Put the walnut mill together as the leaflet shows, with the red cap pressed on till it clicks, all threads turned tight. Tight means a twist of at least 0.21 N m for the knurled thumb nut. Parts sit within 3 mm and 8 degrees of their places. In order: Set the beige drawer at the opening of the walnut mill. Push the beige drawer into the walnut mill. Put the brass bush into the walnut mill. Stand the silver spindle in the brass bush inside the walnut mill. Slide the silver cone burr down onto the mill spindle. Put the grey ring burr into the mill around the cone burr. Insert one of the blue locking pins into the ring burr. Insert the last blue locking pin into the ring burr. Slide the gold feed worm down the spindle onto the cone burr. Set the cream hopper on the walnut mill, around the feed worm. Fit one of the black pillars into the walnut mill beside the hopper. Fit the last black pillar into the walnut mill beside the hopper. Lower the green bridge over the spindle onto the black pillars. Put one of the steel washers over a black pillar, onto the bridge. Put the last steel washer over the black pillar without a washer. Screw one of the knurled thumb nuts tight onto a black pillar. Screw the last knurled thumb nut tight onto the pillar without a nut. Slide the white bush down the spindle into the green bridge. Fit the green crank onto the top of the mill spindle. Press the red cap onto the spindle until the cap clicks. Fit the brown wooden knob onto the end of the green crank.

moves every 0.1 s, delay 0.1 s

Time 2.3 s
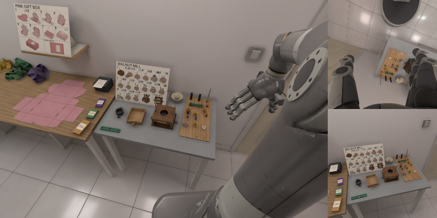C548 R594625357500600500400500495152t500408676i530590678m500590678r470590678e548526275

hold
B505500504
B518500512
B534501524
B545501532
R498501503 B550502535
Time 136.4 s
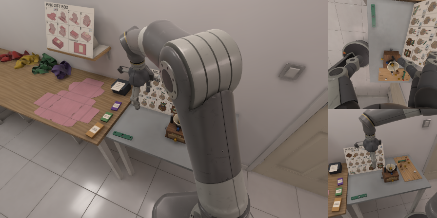C548 R473632388501600504537496593093t500435676i530622659m500552678r470624657e512536299

R459527500499499500500t500509500m500488487
R466538501t500509500m500488485
R476544502t500509500m500489489
R482549502500500501500t500510496m500490494
R484552502499500501500t500512490m500498498
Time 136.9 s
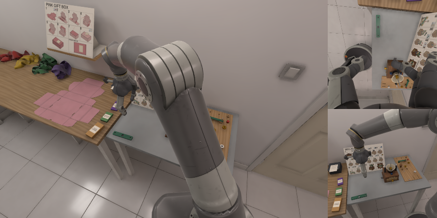C548 R455650388502600502536497593061t500447676i530622659m500532661r470624657e502544307

R484551502t500512486m500496499
R484550503t500512485m500498500
R484550502501499501500t500511490
R484550502t500508495
R484550502500500501500t500503501m500499500
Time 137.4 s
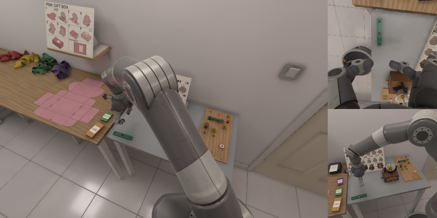C548 R445678389501600501535499594037t500467658i530622659m500527660r470624657e492557316

R484550502500500501500t500495505i500501499m500496499r500498502
R484551503t500494502i500503498m500499500r500501500
R484550502t500504498
R484549502500499501500t500506497m500502500
R486545502
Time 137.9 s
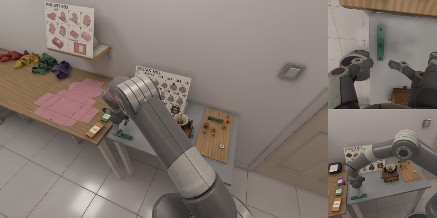C548 R436705390501600500535500594035t500467659i530623658m500526660r470625657e482574325

R488539502m500501500
R492529501
R497520501
R500510501
hold
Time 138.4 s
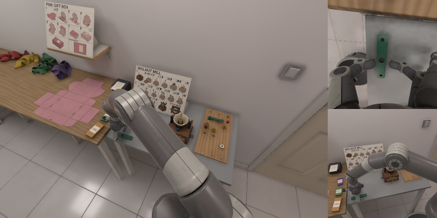C548 R432722391501600500534500594033t500471658i530624657m500527660r470624658e477590329

hold
hold
R501504499
R501508499
R501507499500499500500
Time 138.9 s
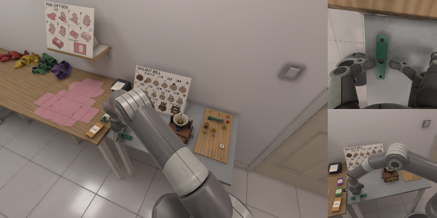C548 R432723391500600500534500594033t500471658i530625657m500527660r470624658e477590330

hold
hold
hold
Rt500508500m500492500r500501499
Rt500511500m500488500
Rt500511500m500488500
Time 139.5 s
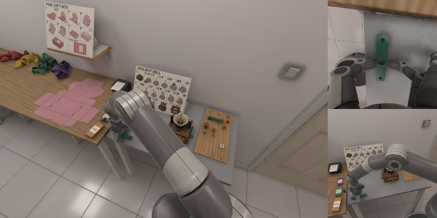C548 R432724391500600500534500594026t500474658i530625657m500523660r470623658e477591330

Rt500497500m500500499
Rt500499498i500498502m500497497r500500499
Rt500501496i500493506m500494495r500497503
Rt500504497i500493506m500493497r500494505
Rt500505498i500492506m500492498r500494505
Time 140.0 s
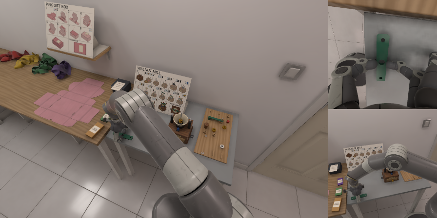C548 R432724391500600500534500594020t500475658i530621660m500519659r470619662e477591330

R502493500i500492506m500492497r500493505
R505482500t500506498i500492506m500491497r500494505
R515474501t500507498i500492505m500490496r500495504
R529472502500501500500t500507497i500492505r500493504
R540472503i500492505m500490495r500496503
